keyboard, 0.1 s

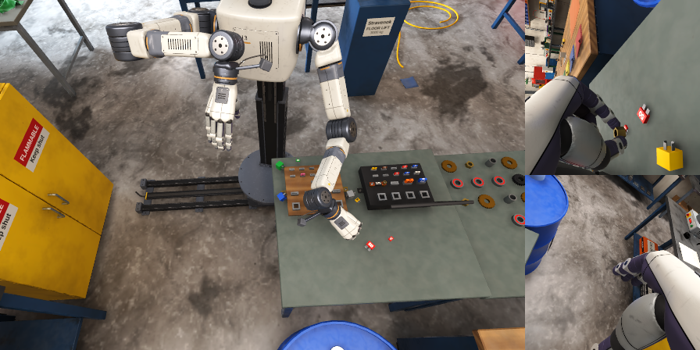R -113 640 523, 0 100 0, -22 0 -98, 96, tips 15 -12 123, 21 106 124, 4 106 125, -13 107 122, -28 104 102. L 285 1019 356, 51 82 26, -49 2 87, 1, tips 15 -36 124, 16 -60 125, 6 -44 65, -10 -42 58, -22 -41 53. Base. Camera 2019, -3 86 50, 100 4 0

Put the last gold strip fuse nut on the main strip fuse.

L> d12 r1 w23 x1 thumb 0 -1 -1
